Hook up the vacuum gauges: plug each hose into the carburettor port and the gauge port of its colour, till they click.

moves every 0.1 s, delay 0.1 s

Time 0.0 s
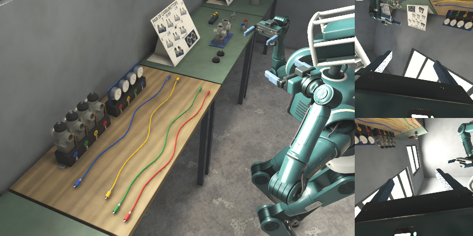C539 R589668603431507428572503431110e639738642 L588643500462509592409513461110e583701416

hold
R500498500 L500498500
R500492500e500492500 L500492500e500492500
R500484500e500484500 L500484500e500484500
R500477500e500477501 L500477500e500477500
R500474500e499474503 L500474500e499474500
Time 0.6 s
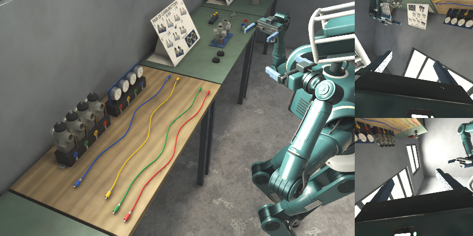C539 R589661603431507428572503431110e639731643 L588637500462509592409513461110e583694416

R500475500e499475502 L500475500e499475500
R500478500e500478501 L500478500e500478500
R500480500e501480499 L500480500e500480500
R500480500e500480499 L500480500e500480500
R500479500e500479499 L500479500e500479500
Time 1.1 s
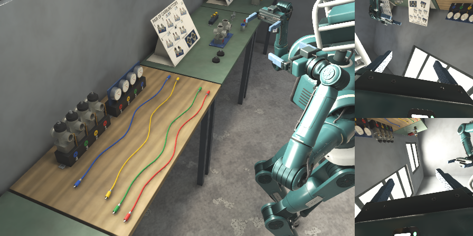C539 R589649603431507428572503431110e639719644 L588624500462509592409513461110e583682416

R500481500e500481498 L500480500e501481500
R500486500e501486495 L500486500e501486500
L500493500
hold
hold
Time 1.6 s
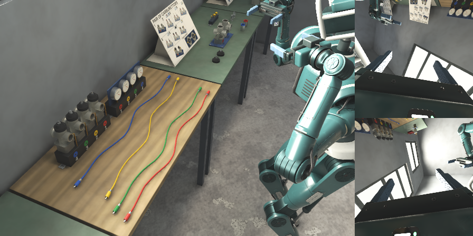C539 R589643603431507428572503431110e639713642 L588618500462509592409513461110e583676416

R500498500
hold
hold
L500500500 B503502498
B509507493
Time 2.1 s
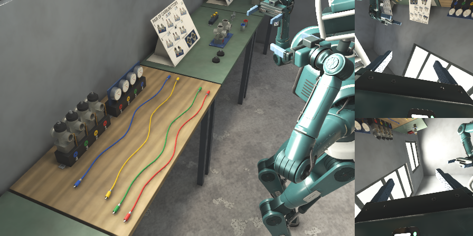C539 R589643603431507428572503431110e639713642 L588618500462509592409513461110e582676416

B517513487
B524518482
B530522477
B535526473
B540529469
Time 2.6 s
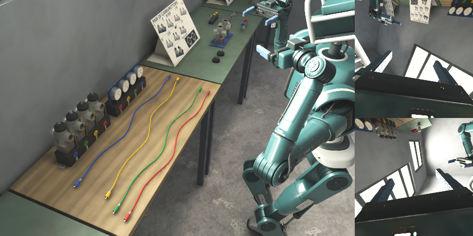C539 R580643598426507433567503426110e634713634 L573618496469509595406513468110e561676413

B544531466
B547533464
B548535463
B549535462
B549535462
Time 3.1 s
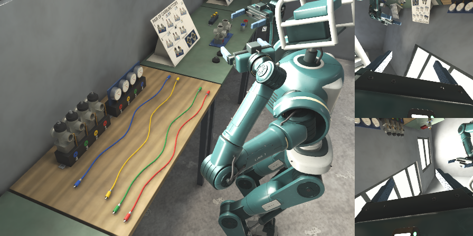C539 R565643591417507444556503417110e622713620 L543618491482509598403513481110e520676410

B547533465
B543531467
B539528470
B535526473
B529522477
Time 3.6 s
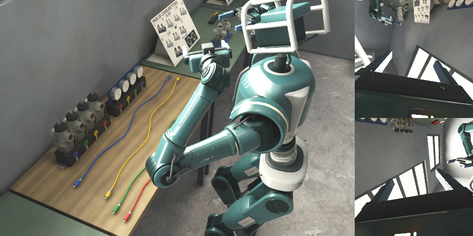C539 R549643587411507454546503411110e610713608 L515618490494509599401513493110e483676413

B523517481
B516512487
B510507493
hold
hold
